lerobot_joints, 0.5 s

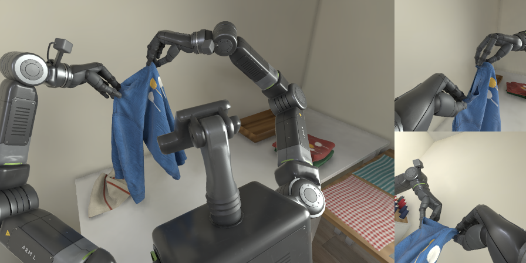R joints 138 37 -62 91 96 -53 23, 513 -22 515, 44 58 -69, 45 53 72, 0, tips 14 36 125, 21 51 126, 3 51 128, -13 47 121, -28 49 110. L joints 123 35 -42 82 105 -84 36, 507 94 451, -10 -62 -77, -82 50 -30, 0, tips 15 -39 125, 21 -53 127, 5 -53 127, -12 -47 122, -28 -49 110. Torso joints 114. Base. Camera -148 180 675, 76 -39 -51, -48 -88 -5
{"right_j1.pos": 137.7, "right_j2.pos": 36.6, "right_j3.pos": -62.1, "right_j4.pos": 90.9, "right_j5.pos": 95.6, "right_j6.pos": -53.0, "right_j7.pos": 23.4, "right_grip.pos": 0, "right_thumb_x.pos": 13.7, "right_thumb_y.pos": 36.3, "right_thumb_z.pos": 125.2, "right_index_x.pos": 21.2, "right_index_y.pos": 50.8, "right_index_z.pos": 125.8, "right_middle_x.pos": 2.6, "right_middle_y.pos": 51.2, "right_middle_z.pos": 127.6, "right_ring_x.pos": -12.7, "right_ring_y.pos": 46.9, "right_ring_z.pos": 121.2, "right_little_x.pos": -28.0, "right_little_y.pos": 49.0, "right_little_z.pos": 109.6, "left_j1.pos": 122.8, "left_j2.pos": 35.4, "left_j3.pos": -42.4, "left_j4.pos": 81.6, "left_j5.pos": 105.2, "left_j6.pos": -83.8, "left_j7.pos": 36.4, "left_grip.pos": 0, "left_thumb_x.pos": 14.8, "left_thumb_y.pos": -39.0, "left_thumb_z.pos": 125.3, "left_index_x.pos": 21.0, "left_index_y.pos": -53.3, "left_index_z.pos": 126.5, "left_middle_x.pos": 4.8, "left_middle_y.pos": -52.9, "left_middle_z.pos": 126.7, "left_ring_x.pos": -12.5, "left_ring_y.pos": -47.3, "left_ring_z.pos": 121.9, "left_little_x.pos": -27.6, "left_little_y.pos": -49.1, "left_little_z.pos": 109.6, "t1.pos": 114.4, "forward.pos": 0.0, "left.pos": 0.0, "turn_left.pos": 0.0}

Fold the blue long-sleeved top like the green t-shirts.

{"right_j1.pos": 141.0, "right_j2.pos": 37.9, "right_j3.pos": -65.5, "right_j4.pos": 92.6, "right_j5.pos": 89.9, "right_j6.pos": -57.2, "right_j7.pos": 30.4, "right_grip.pos": 1, "right_thumb_x.pos": 19.9, "right_thumb_y.pos": 77.1, "right_thumb_z.pos": 104.0, "right_index_x.pos": 18.7, "right_index_y.pos": 28.8, "right_index_z.pos": 115.0, "right_middle_x.pos": 5.3, "right_middle_y.pos": 36.5, "right_middle_z.pos": 119.0, "right_ring_x.pos": -12.7, "right_ring_y.pos": 47.3, "right_ring_z.pos": 121.1, "right_little_x.pos": -27.9, "right_little_y.pos": 48.9, "right_little_z.pos": 109.7, "left_j1.pos": 129.0, "left_j2.pos": 35.6, "left_j3.pos": -47.5, "left_j4.pos": 87.3, "left_j5.pos": 92.7, "left_j6.pos": -80.7, "left_j7.pos": 37.9, "left_grip.pos": 0, "left_thumb_x.pos": 20.1, "left_thumb_y.pos": -78.8, "left_thumb_z.pos": 103.7, "left_index_x.pos": 19.0, "left_index_y.pos": -29.9, "left_index_z.pos": 115.4, "left_middle_x.pos": 5.0, "left_middle_y.pos": -40.0, "left_middle_z.pos": 120.0, "left_ring_x.pos": -12.5, "left_ring_y.pos": -47.5, "left_ring_z.pos": 121.9, "left_little_x.pos": -27.5, "left_little_y.pos": -49.0, "left_little_z.pos": 109.6, "t1.pos": 114.0, "forward.pos": 0.0, "left.pos": 0.0, "turn_left.pos": 0.0}
